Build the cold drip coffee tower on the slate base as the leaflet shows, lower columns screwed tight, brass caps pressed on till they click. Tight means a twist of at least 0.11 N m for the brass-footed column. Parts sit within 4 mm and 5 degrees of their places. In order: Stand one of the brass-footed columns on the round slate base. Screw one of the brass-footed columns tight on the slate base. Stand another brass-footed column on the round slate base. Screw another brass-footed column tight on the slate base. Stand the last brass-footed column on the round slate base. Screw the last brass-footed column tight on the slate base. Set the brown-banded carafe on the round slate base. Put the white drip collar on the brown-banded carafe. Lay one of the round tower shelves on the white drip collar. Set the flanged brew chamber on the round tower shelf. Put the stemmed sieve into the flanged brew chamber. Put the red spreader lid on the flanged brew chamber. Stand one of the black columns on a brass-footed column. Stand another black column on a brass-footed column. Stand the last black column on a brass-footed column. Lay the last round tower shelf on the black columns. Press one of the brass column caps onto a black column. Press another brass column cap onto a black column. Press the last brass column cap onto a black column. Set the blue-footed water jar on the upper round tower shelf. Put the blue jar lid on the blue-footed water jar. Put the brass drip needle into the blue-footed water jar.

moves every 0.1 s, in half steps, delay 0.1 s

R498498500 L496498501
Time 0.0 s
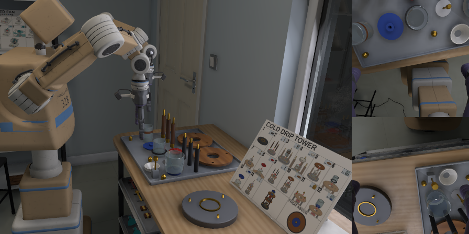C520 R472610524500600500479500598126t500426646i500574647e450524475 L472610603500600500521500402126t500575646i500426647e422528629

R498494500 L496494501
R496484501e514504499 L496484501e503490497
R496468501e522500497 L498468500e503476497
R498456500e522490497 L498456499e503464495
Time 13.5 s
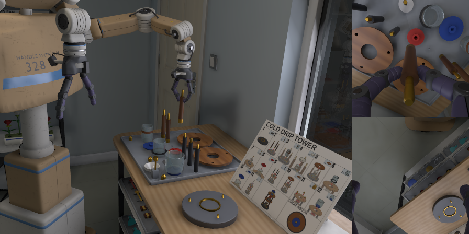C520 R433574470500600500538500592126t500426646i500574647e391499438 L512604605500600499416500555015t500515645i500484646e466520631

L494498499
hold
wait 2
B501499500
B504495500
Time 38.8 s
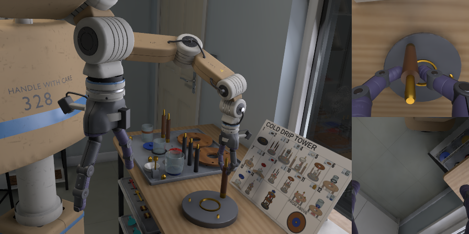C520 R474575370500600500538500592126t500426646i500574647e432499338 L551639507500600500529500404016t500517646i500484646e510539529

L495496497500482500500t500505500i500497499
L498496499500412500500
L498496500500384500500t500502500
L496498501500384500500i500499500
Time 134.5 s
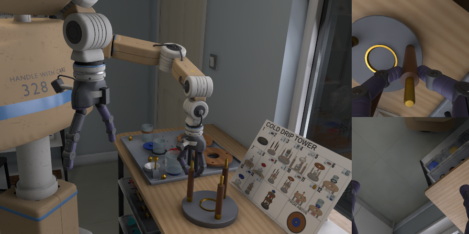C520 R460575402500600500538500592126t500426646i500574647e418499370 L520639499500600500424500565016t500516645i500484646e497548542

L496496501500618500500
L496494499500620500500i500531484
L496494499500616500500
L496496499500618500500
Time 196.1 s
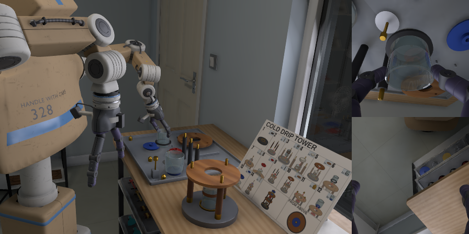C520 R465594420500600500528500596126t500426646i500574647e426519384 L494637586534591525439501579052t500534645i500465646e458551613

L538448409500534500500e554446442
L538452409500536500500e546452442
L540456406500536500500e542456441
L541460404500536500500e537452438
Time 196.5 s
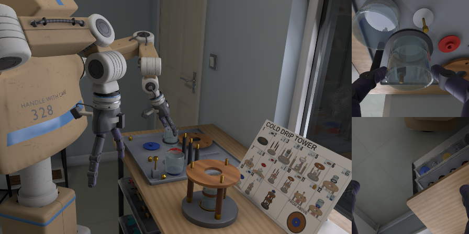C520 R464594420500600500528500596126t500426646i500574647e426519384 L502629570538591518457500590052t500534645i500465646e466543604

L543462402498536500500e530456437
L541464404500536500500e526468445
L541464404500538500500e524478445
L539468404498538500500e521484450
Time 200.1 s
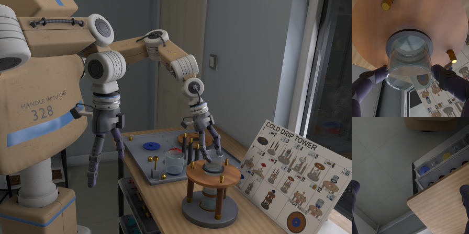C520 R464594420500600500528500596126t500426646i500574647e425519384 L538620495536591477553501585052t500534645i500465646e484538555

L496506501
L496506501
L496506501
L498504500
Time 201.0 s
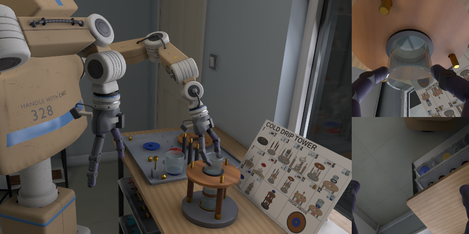C520 R464594420500600500528500596126t500426646i500574647e425519384 L538622495536591477553501585053t500534645i500465646e485540554

L498498500t500504500i500497500
Lt500507500i500495500
Li500495500
L496496501i500497500
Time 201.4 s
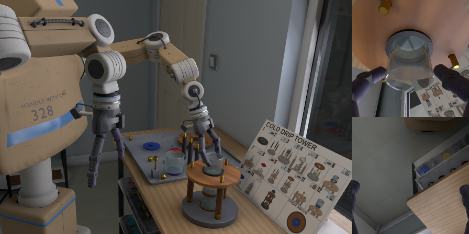C520 R464594420500600500528500596126t500426646i500574647e425519384 L538623495536591477553501585063t500540646i500460647e485540554

L496492501t500504500i500496500
L497470503
L494448508500502500500t500493500i500506500
L487446524502504500500t500488500i500512500
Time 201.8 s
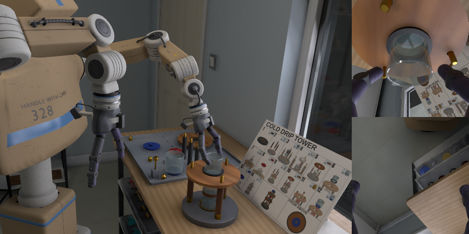C520 R464594420500600500528500596126t500426646i500574647e425519384 L538619495536590477553501585071t500544646i500456647e484539555

L479462542502508501500t500488500i500512500
L469490569503512503500t500488500i500512500
L461512589503514505500t500489500i500512500
L455526599503516505500t500496500i500505500e482506590
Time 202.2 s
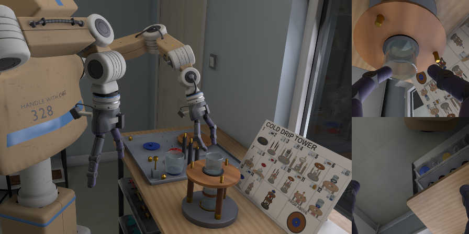C520 R464594420500600500528500596126t500426646i500574647e425519384 L533614505533591476558500581042t500528646i500470647e482534564

L454532601503518505500t500493498i500512497
L453536599503518505500t500497500i500505500
L455538597505516505500t500493498i500511497
L455538597505516505500t500484495i500523491
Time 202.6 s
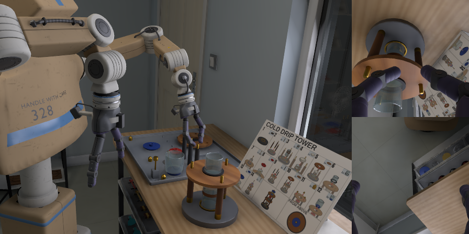C520 R464594420500600500528500596126t500426646i500574647e425519384 L524621526528593474568500574025t500521645i500480646e477536584

L455538597505518505500t500498500i500504499e463540577
L455536597505518505500t500505503i500492504
L455538597505518505500i500486506
L455538595505516505500t500505502e449538561
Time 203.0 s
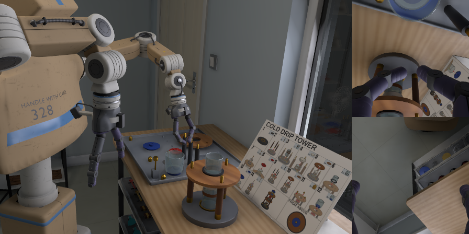C520 R464594420500600500528500596126t500426646i500574647e426519384 L515629546522594474576500565017t500518645i500485645e468544602

L455538595505516505500e447540556
L455536595505516503500e444540550
L456536594507516503500e447538543
L456540594507516503500e447532535
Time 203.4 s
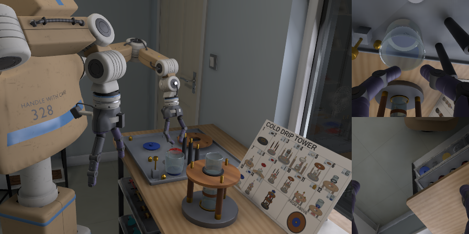C520 R464594420500600500528500596126t500426646i500574647e426519384 L506638566516595475583500556024t500521646i500480647e456552614

L459542586507516503500
L471546558504512501500
L483546531
L492530510
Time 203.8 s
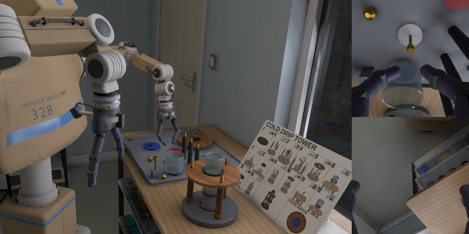C520 R464594420500600500528500596126t500426646i500574647e426519384 L499648581513596476588500547024t500521646i500480647e446557620

hold
hold
hold
hold
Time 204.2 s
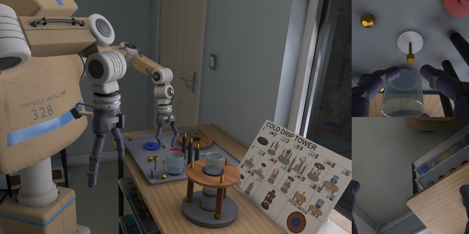C520 R464594420500600500528500596126t500426646i500574647e426519384 L499650582513596477588500547024t500521646i500480647e446558620

hold
L499496496
hold
L499496496
hold
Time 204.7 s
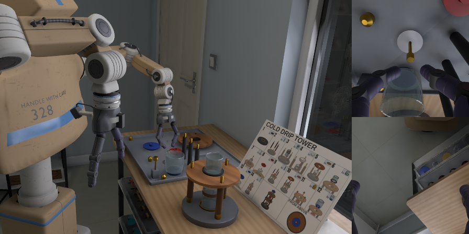C520 R464594420500600500528500596126t500426646i500574647e426519384 L499650581513596477588500547024t500521646i500480647e447558620

hold
hold
L498510499
L498526499
L498532499
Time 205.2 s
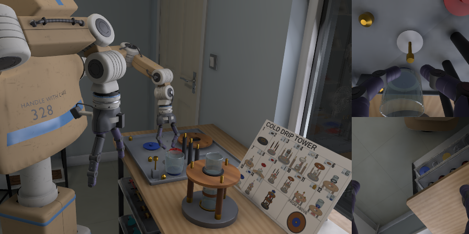C520 R464594420500600500528500596126t500426646i500574647e426519384 L499652581513596477588500547024t500521646i500480647e447558620

L498526500t500494500i500505500
L496514501
L496504499500500500500t500494500i500505500
Lt500494500i500506500
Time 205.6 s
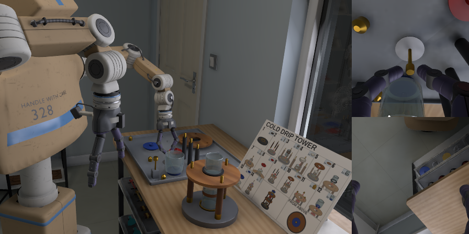C520 R465594420500600500528500596126t500426646i500574647e426519384 L499657581512596477588500547016t500516646i500484647e449559619

Lt500494500i500505500
Lt500494500i500506500
Lt500495498i500508497
L498492499t500485492i500523488
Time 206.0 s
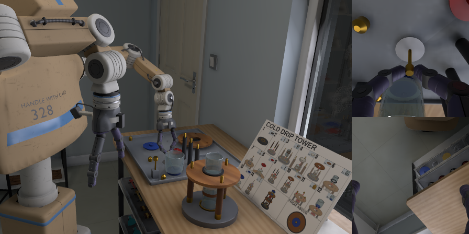C520 R464594420500600500528500596126t500426646i500574647e426519384 L499657581512596477588500547008t500512647i500487648e449559619

L498468499t500476485i500535477
L499438496t500474484i500538475
L500408492t500474484i500538475
L503394485t500474485
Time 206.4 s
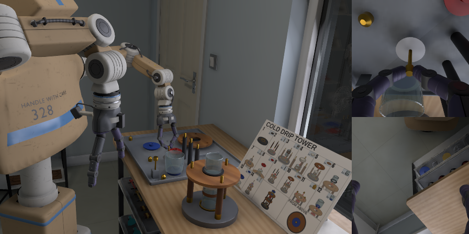C520 R464594420500600500528500596126t500426646i500574647e426519384 L499650581513596477588500547005t500510645i500488646e447558620

L508394473500498502500
L514408462500496502500t500475485
L523430441500492502500
L531448423500490502500
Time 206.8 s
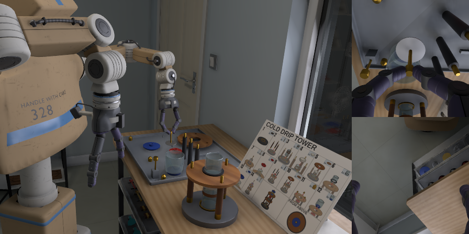C520 R464594420500600500528500596126t500426646i500574647e426519384 L502630575513596477587500549005t500510645i500488646e447555620

L539454404500490502500
L542454398500490500500
L541454396500490500500
L540454398500488498500e566458421
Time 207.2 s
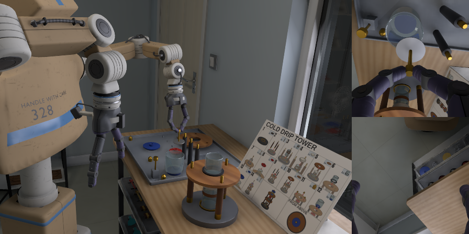C520 R465594420500600500528500596126t500426646i500574647e426519384 L511620554514597479583500556005t500510645i500488646e464546606

L541454396500488498500e559450412
L542454398500488498500e552450406
L542454398500488500500e547458401
L540452398498488500500e541466396
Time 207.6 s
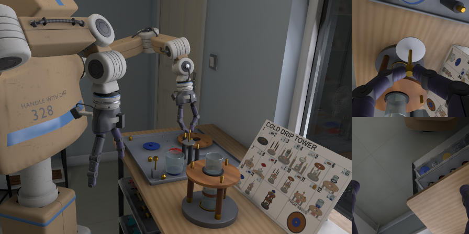C520 R464594420500600500528500596126t500426646i500574647e426519384 L520613535516597480578500563005t500510645i500488646e473538593

L540454398498488499500
L540456398500490498500
L540456398500490498500e513466372
L540456400500488498500
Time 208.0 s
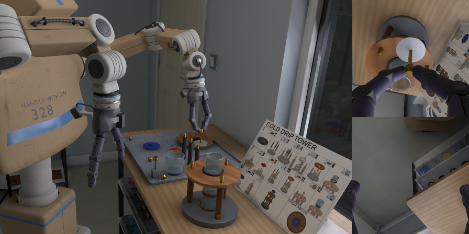C520 R465594420500600500528500596126t500426646i500574647e426519384 L529604514517597481573501568005t500510645i500488646e480532571

L540462406500488498500
L534478416500490498500
L522508445
L510528473500496498500
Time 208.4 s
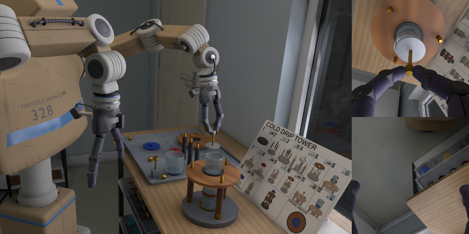C520 R464594420500600500528500596126t500426646i500574647e426519384 L537599495518597483567501574005t500510645i500488646e480530540

L501526494500498498500
hold
hold
hold
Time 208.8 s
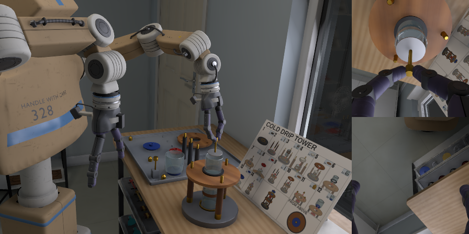C520 R464594420500600500528500596126t500426646i500574647e425519384 L538603494519597483567500574005t500510645i500488646e480532539

hold
hold
L495500505
L494500508
hold
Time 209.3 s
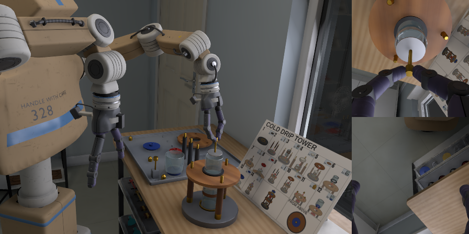C520 R464594420500600500528500596126t500426646i500574647e425519384 L538603494519597483567500574005t500510645i500488646e480532540

hold
hold
L497500503
L497504505497500503500
L499508506493500506500
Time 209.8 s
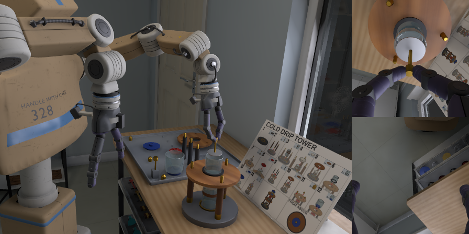C520 R464594420500600500528500596126t500426646i500574647e425519384 L538603494519597482567500574005t500510645i500488646e481532541

L499508504
L497508503
L494508501
L494508501
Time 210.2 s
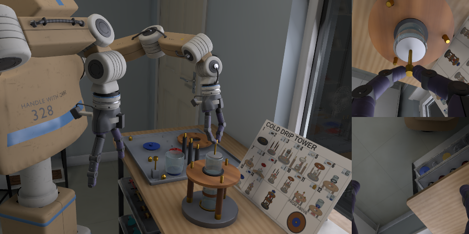C520 R464594420500600500528500596126t500426646i500574647e425519384 L538605495517597480567504574005t500510645i500488646e481534541

L496508501
L497508503
L497508503
L495508503
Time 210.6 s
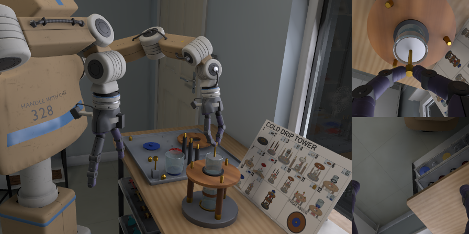C520 R464594420500600500528500596126t500426646i500574647e425519384 L538608495517597480567504574005t500510645i500488646e482535542

L494504501
hold
hold
hold
L496512501
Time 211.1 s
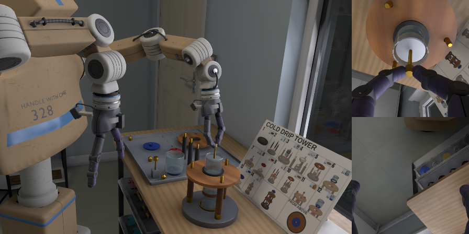C520 R464594420500600500528500596126t500426646i500574647e425519384 L538609495517596480567504574005t500510645i500488646e482536542

L496528501
L495538503
L497536503
L496534501
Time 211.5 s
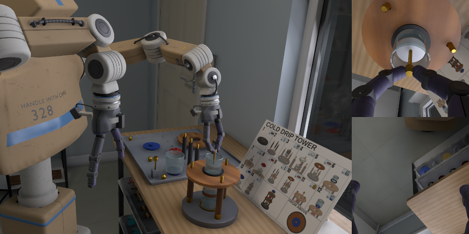C520 R464594420500600500528500596126t500426646i500574647e425519384 L538615495516597480567504574005t500510645i500488646e483538543

L496528501
L494516501
hold
hold
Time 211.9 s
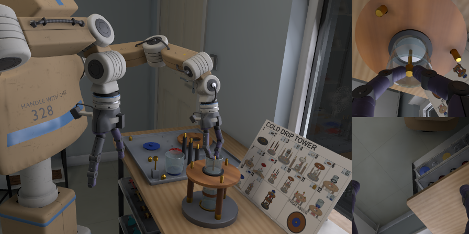C520 R464594420500600500528500596126t500426646i500574647e425519384 L538620495517597480567504574005t500510645i500488646e484542544

hold
Lt500487494i500522489
Lt500501500i500501500
Lt500502500i500498500
Lt500503500i500496500
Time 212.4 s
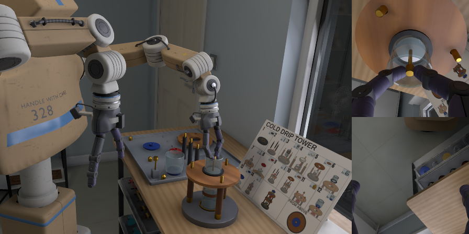C520 R464594420500600500528500596126t500426646i500574647e425519384 L538620495517596480567504574008t500512646i500488647e484542544

hold
hold
Li500497500
L497492503t500506500i500494501
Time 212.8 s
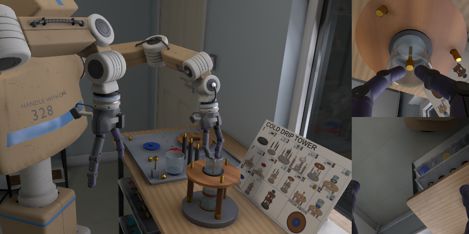C520 R464594420500600500528500596126t500426646i500574647e425519384 L538620495517596480567504574011t500513646i500486646e484542544

L495472505t500507500i500493501
L493450512t500510500i500492500
L488452529500502498500t500519500i500484500
L483470551500504498500t500526500i500475500
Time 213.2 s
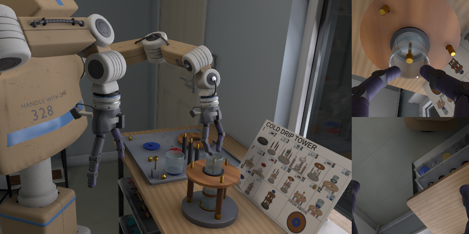C520 R464594420500600500528500596126t500426646i500574647e425519384 L538614496517596480567504574027t500522646i500478647e484539545

L475494578500508498500t500521500i500478500
L470510600497510497500t500512500e494496614
L468520610497510497500e486506623
L467524613497510497500
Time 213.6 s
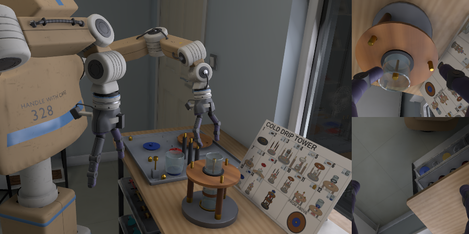C520 R464594420500600500528500596126t500426646i500574647e425519384 L533613513519596478571503570074t500546646i500455647e483536564

L467526613497510497500
L466526611498510499500
L467524613498510499500
L468524610497510497500
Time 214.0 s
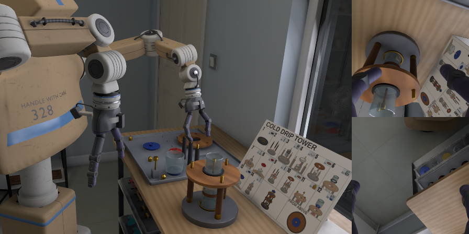C520 R464594420500600500528500596126t500426646i500574647e425519384 L527619536519595474576502565076t500547646i500454647e476540588

L468524610497508497500
L468524608497508497500
L466524611497510497500
L468526608497510497500
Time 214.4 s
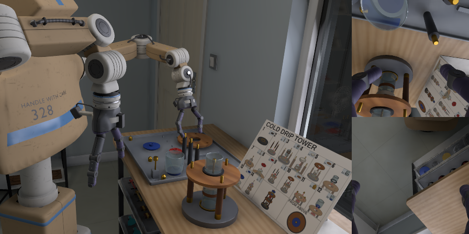C520 R464594420500600500528500596126t500426646i500574647e426519384 L521625558520593470580502560076t500547646i500454647e464547607

L468528608498510499500
L468530608498510499500
L469538604497510497500
L470548600497508497500
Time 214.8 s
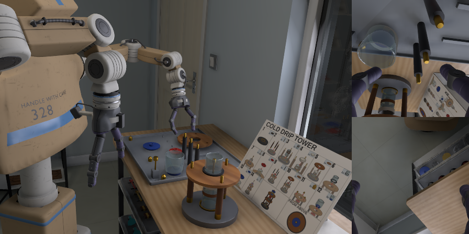C520 R464594420500600500528500596126t500426646i500574647e426519384 L515631581520592466584502554076t500547646i500454647e451553618

L471560595499508496500
L474568588499508496500
L478578579500506498500
L481578568500504498500
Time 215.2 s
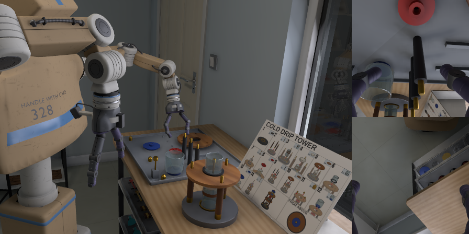C520 R464594420500600500528500596126t500426646i500574647e426519384 L510645600519591463587501549076t500547646i500454647e444558621

L484572547501504498500
L489558525501502496500
L494534508
hold
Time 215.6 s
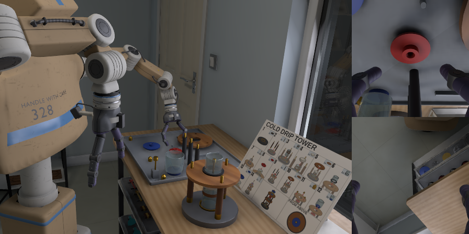C520 R465594420500600500528500596126t500426646i500574647e425519384 L507659609519591462589501547076t500547646i500454647e448561620

hold
hold
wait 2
L499496496
L501494494
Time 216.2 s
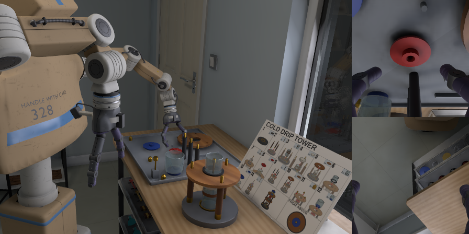C520 R464594420500600500528500596126t500426646i500574647e426519384 L507660609520591463588500547076t500547646i500454647e448562620

hold
hold
hold
L498516499500500502500
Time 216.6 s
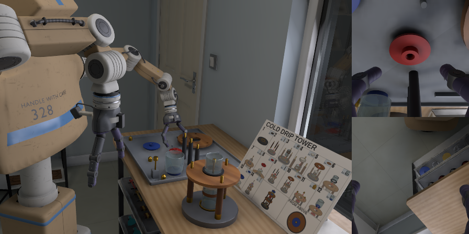C520 R464594420500600500528500596126t500426646i500574647e426519384 L508659608520591463588500547076t500547646i500454647e448562619

L498536499
L497542497
L498538499
L496520499
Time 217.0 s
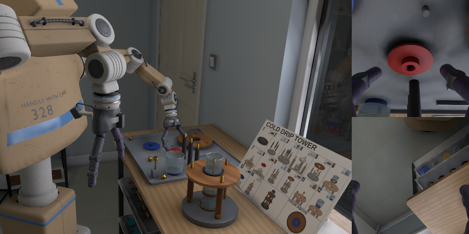C520 R465594420500600500528500596126t500426646i500574647e426519384 L508666608519591463588501547076t500547646i500454647e451564617

L496506499
L498498499500500500500t500493500i500506500
Lt500487500i500512500
hold
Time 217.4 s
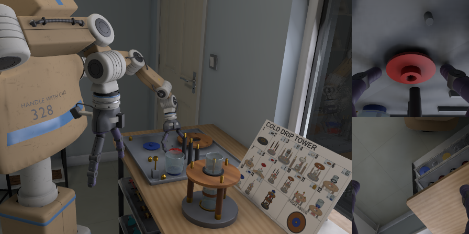C520 R464594420500600500528500596126t500426646i500574647e426519384 L507669608519591462588501547076t500547646i500455646e453566616

L496498499t500488500i500512500
Lt500498500i500503500
Lt500494499i500509499
Lt500490498i500515497
Lt500488498i500517497
